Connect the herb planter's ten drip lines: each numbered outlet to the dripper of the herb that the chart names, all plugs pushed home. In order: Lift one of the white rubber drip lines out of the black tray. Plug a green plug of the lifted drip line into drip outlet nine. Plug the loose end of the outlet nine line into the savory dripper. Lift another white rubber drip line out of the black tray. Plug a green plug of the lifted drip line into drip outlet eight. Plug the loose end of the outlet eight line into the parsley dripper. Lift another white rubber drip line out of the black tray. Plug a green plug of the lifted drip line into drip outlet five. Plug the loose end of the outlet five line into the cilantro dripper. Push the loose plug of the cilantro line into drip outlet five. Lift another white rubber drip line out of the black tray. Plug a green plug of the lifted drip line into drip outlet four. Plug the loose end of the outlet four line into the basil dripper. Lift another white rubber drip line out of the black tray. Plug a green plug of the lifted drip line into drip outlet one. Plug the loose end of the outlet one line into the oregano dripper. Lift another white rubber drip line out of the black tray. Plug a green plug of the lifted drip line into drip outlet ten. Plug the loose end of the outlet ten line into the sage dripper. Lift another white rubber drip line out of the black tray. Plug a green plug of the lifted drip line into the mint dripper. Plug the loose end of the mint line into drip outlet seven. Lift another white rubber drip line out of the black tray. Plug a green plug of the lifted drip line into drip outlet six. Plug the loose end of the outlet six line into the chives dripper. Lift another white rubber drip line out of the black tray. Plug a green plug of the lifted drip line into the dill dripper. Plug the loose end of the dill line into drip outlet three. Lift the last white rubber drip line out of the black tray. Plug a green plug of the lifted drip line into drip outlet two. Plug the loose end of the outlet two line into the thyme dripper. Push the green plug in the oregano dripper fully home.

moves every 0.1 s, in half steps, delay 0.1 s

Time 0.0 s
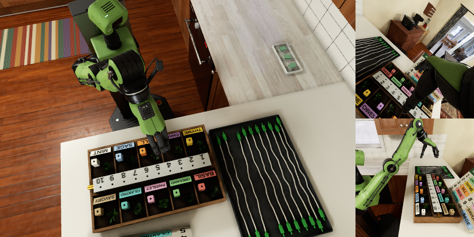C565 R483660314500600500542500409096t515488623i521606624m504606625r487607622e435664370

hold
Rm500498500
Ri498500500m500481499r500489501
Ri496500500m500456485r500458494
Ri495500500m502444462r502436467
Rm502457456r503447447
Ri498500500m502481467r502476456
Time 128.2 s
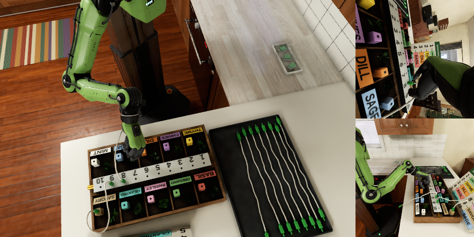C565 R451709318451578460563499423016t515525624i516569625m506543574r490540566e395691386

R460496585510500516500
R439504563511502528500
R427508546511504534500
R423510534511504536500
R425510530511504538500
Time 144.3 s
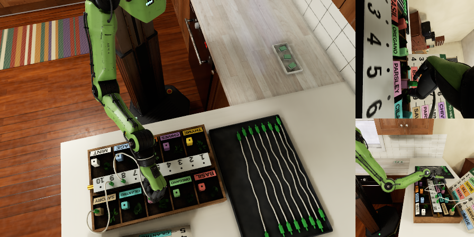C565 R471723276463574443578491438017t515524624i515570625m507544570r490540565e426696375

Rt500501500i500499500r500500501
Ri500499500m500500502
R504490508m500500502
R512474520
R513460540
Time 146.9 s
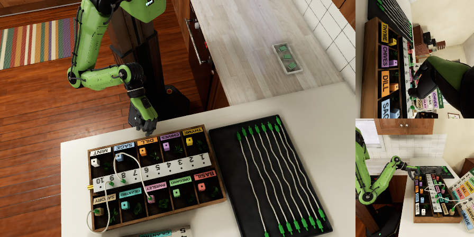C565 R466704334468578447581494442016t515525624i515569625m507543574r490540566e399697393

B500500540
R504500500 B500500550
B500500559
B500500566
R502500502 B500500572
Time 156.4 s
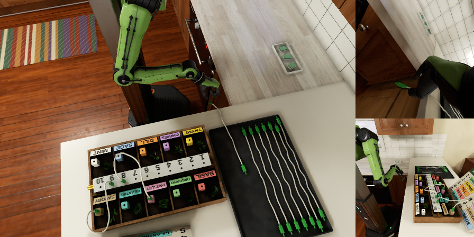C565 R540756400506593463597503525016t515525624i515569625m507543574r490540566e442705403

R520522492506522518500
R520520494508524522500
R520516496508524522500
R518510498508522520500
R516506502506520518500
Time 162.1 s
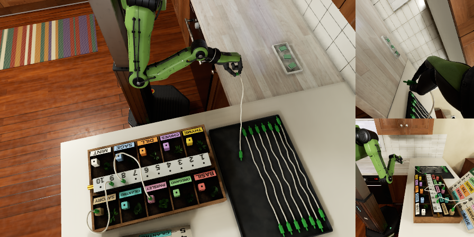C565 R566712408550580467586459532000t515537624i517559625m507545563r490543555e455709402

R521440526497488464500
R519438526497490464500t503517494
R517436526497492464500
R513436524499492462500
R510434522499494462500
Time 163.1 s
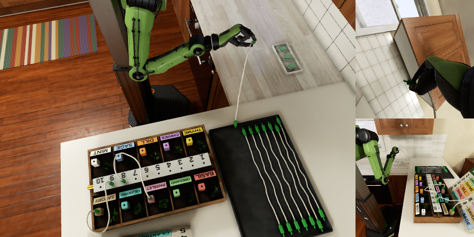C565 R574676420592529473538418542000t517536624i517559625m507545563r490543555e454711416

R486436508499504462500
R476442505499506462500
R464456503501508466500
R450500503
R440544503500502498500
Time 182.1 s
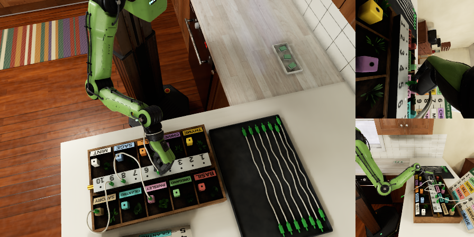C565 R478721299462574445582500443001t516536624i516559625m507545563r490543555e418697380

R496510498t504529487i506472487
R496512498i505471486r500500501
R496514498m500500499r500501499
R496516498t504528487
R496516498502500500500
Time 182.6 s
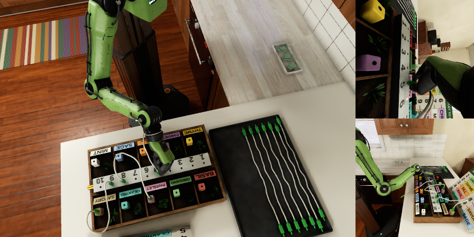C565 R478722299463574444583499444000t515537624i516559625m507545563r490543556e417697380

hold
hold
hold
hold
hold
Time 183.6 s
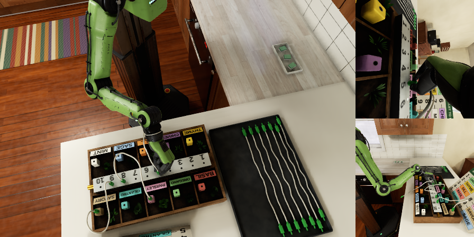C565 R478722299463574444583499444000t515538624i516559625m507545563r490543556e417697381

R494522498
R492526498
R490528498
R490522498
R490522498
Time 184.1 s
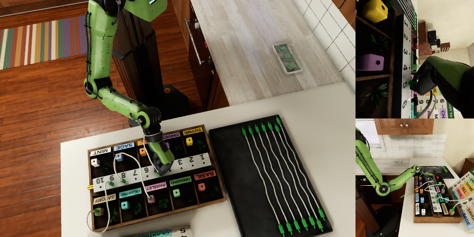C565 R478724299464575444583498444000t514538623i516560625m507545563r490543556e416698381

R492522498504502502500
R494520498t505527487
R496508498
R498496498502502502500
R500496498
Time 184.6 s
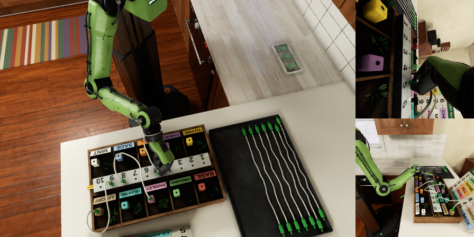C565 R478723299463575445582499443000t515538623i516560625m507545563r490543556e417698381

hold
hold
R498498500
hold
hold
Rt503528487
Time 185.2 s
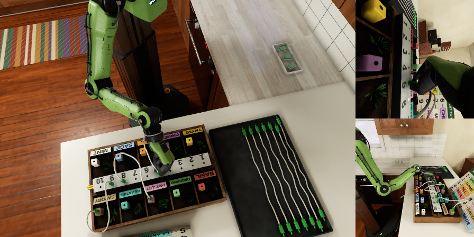C565 R478723299463575445582499443000t515538624i516560625m507545563r490543556e417698381

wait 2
Rt501515494i503485494
Rt501500500i500499500
Rt500498500i500501500
Rt500497500i499502500
Rt499497500i499503500
Rt499491500i499507500m500500502r500499502
Rt500491500i500508499m500497504r500498506
Ri500504499m499499507r500497507
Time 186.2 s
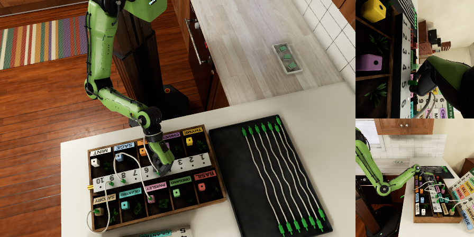C565 R478723299463575445582499443009t515531624i515566626m507544564r490543557e417698381

Ri500501500m499500506r500498507
Rm500500506
Rt500499501m500500505r500500503
Ri500499500m500500502
R506490508i500499500m500501502
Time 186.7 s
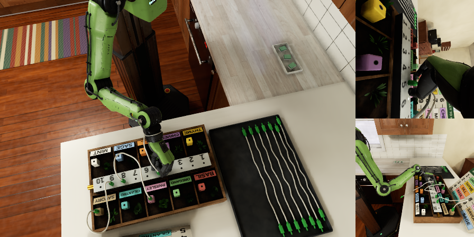C565 R478723299463575445582499443015t515526624i515569625m506543573r490540565e417698381

R512472520
R515456540
R509450562502498500500
R498454580
R484466594504498500500
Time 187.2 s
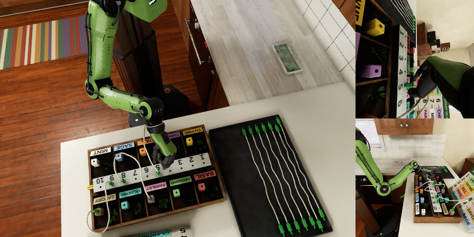C565 R480714309464575445583499444016t515525625i515569625m507543574r490540566e416698382

R476476603506498498500
R474480605508498498500
R494486602514496500500
R524498595522496501500
R550506591530494501500
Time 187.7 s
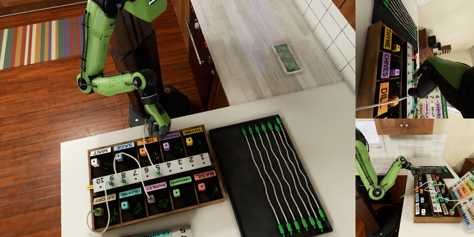C565 R477708335466580450585503447016t515525625i515569625m507544574r490540566e413703392

R564510587534488503500
R552522581532486507500
R522538578530484511500
R488556568524488515500
R457570553514490516500
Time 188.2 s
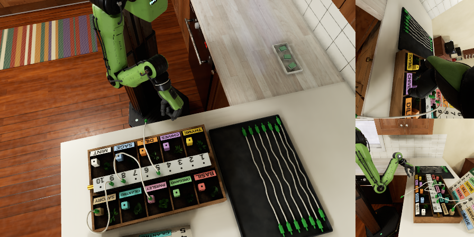C565 R487715357465589470589521460016t515525625i515569625m507544574r490540566e433712408

R441578539506492514500
R437582533500490510500
R439582537500488508500
R437578543500486506500
R439572545500488504500
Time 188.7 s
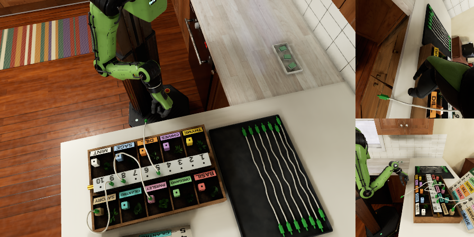C565 R472736368459586470589532469016t515525625i515569625m507544574r490540566e409708424

R443568539502488504500
R453560523502492506500
R468548501500496504500
R482532488498498502500
hold
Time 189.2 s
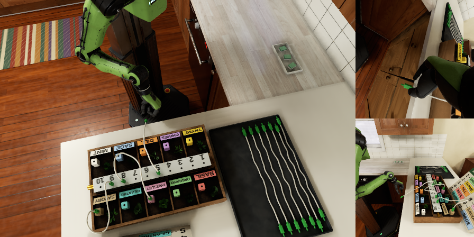C565 R460751374457584467590536476016t515525625i515569625m507544574r490540566e396701430

hold
hold
hold
R500500500
hold
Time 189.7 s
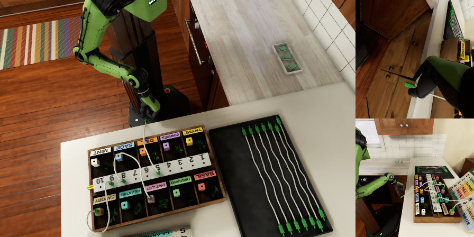C565 R459752373457584467590536476016t515525625i515569625m507544574r490540566e395701430

hold
hold
R498508492500504500500t500502500i500499500
R496518486500508498500t500506499i501494499m500500499r500500499
R494522484t500501500i500499500m500500501r500500501
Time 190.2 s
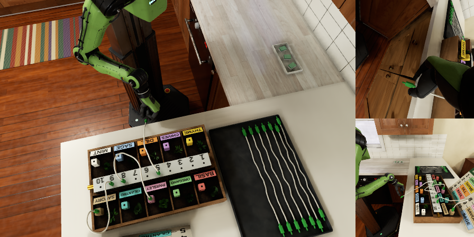C565 R459754372457584468590536473013t515527625i515567625m507544574r490540566e395701429

R492520488i500499500r500500501
R492518492500502500500r500500501
R492514494
R496508496
R498504498
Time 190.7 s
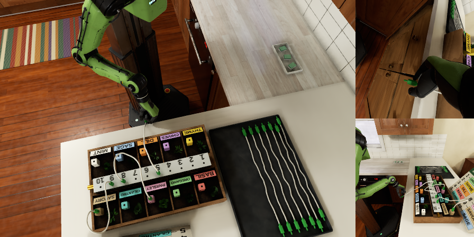C565 R457758370456584468589536472013t515527625i515567625m507543575r490540567e394700428

hold
R500500500500500500500m499500500
R500500500
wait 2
Rt500506500i500495500
hold
Rt500506500i500495500
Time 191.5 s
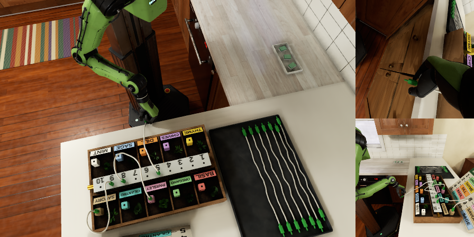C565 R456758370456584468589536472008t515531625i516563626m506543574r490540567e394700428

Rt500506500i500495500
Rt500505500i501495500
Rt500506500i501495500
Rt500503499i500496499r500500499
Rt500508497i500492497m501500498r500500498
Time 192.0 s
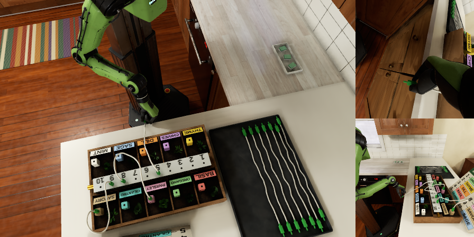C565 R457758370456584468589536472001t515535625i516560626m506543574r490540566e394700428

Rt501511495i502488495m501500497r500500497
Rt501512496i502489496r500500497
Rt501513496i502488496m500500497r500500497
Rm500500497r500500497
Rm500500497r500500497
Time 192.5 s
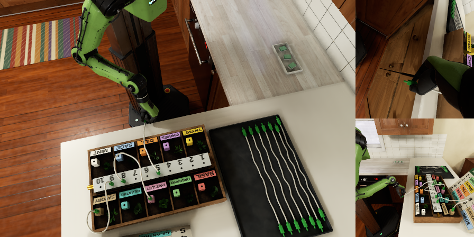C565 R457758370456584468589536472000t515536624i516559625m507544570r490540562e394700428

hold
Rt501511496m500500497r500501497
hold
hold
R494472508500500502500t501517495i503483494m500500497r500501498
R484446514500502506500t501519494i503481493
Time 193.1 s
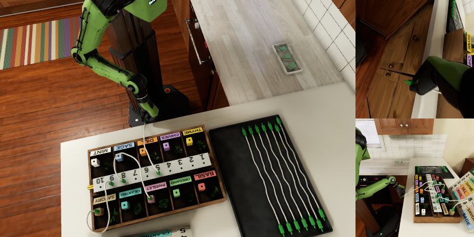C565 R456758370456584468589536472000t515536624i516559625m507544567r490541558e393700427

R462432509500504518500t502519493m500500497r500501498
R444430495501508528500m500501498r500501499
R433436478497510534500
R431444464495512536500
R429448454491514536500
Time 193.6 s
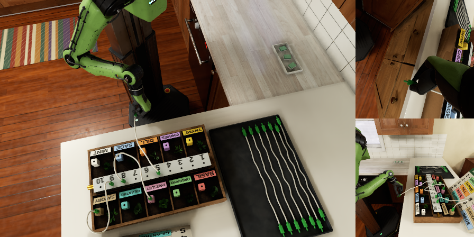C565 R443740369438573470578552466000t515537624i516559626m507545563r490543556e387694415

R431446448487514534500
R435440439481512532500
R440436433477510529500
R452434427473508523500
R464432425470506517500
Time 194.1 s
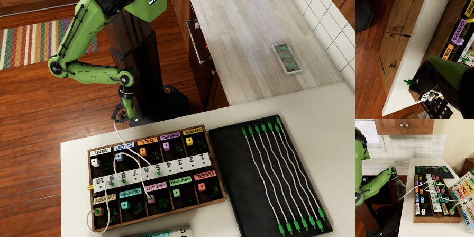C565 R426724355418548469557565450000t515537624i516559626m507545563r490543556e381681393

R484430420468502509500
R504432418466498501500
R526440415468498489500
R540452413472498481500
R548468409475498475500
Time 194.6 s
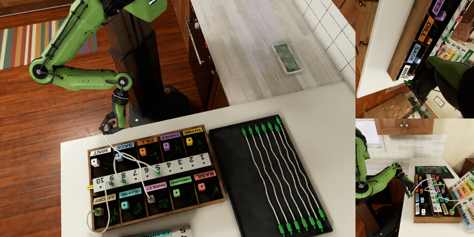C565 R426707333417538458556548432000t515537624i516559626m507545563r490543556e382666376

R550482407479498470500
R548492405483496468500
R542498403485496468500
R536502399485494468500
R532504397487494468500
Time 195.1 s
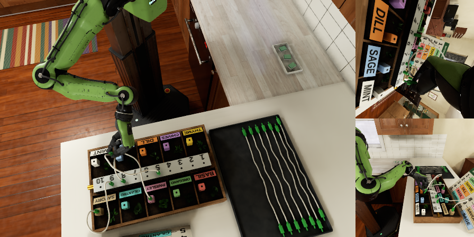C565 R438704307429550450566519427000t515537624i516559626m507545563r490543556e387667371

R526506393487494468500
R518510392489492468500
R510518394489492468500
R506526400491492470500
R502538420495492476500
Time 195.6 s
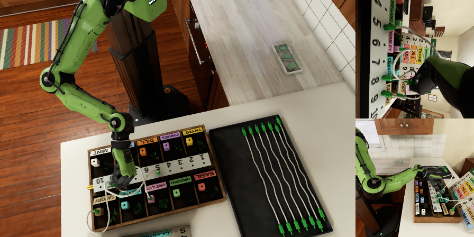C565 R443708279448562441570493429000t515536624i516558626m507545563r490543556e394672368

R501546444500494482500
R503544470502496490500
R504534486502496494500
R504518496
hold
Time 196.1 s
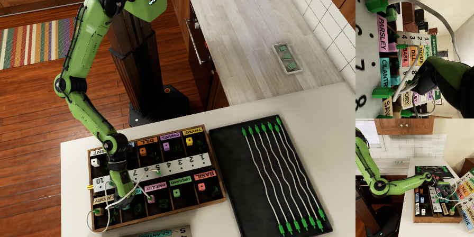C565 R444718268457567439572484432000t515536624i516559626m507545563r490543556e400678369

R500502500
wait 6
R500500500
hold
hold
R500502500
R502504502
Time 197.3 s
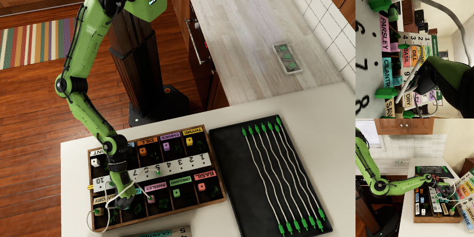C565 R444718268458567439572484432000t515536624i516559626m507545563r490543556e400679369

R502506502
R502506500500500500500
R500506500
R500506500500498500500
R500506500
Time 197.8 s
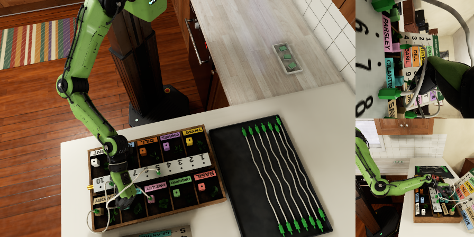C565 R444720268458567439572484432000t515536624i516559626m507545563r490543556e400679370

R502504500
R500502500
hold
hold
R500502500
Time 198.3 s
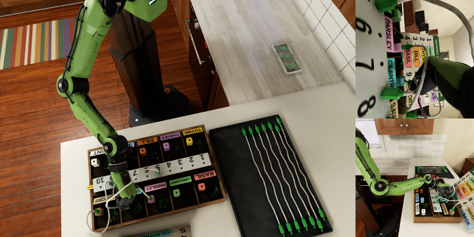C565 R444721268458568439573484433000t515537624i516559626m507545563r490543556e400680370

hold
Rt502515495i503484494
Rt501514496i502486495
R502502502500498502500t501512496i502487496
R504502504i502488496
R504502506500498504500t501511496
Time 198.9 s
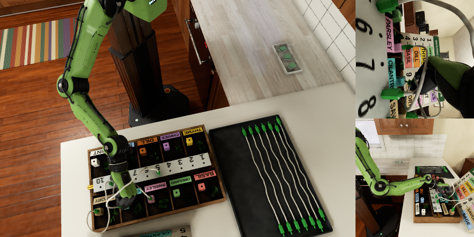C565 R445721269459567439573485434001t514537624i516559626m507545563r490543556e400680370

R506502506502498504500i502488496
R508502506502504502500
R510502504506510498500t502510497i502489496
R508502502508516494500t502510497
R504502500508518490500
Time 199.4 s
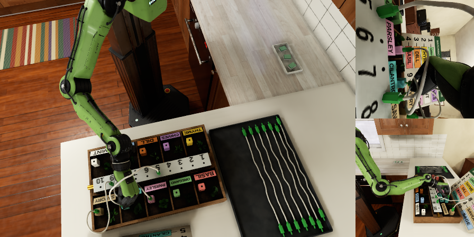C565 R446721270456569443569487429001t513536624i516559626m507545563r490543556e404682370

R500502498504514492500
R500502500502506496500
R500502500
Ri502490497
hold
